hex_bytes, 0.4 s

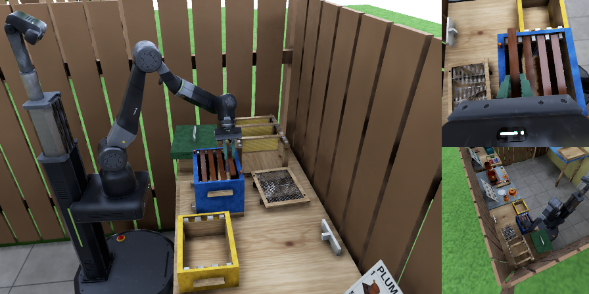R 17 725 1114, 5 84 -53, -99 0 -11, 19. Base. Camera 948, -1 52 85, 100 3 0

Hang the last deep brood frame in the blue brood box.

71F80995F7EC809819FEF800800800
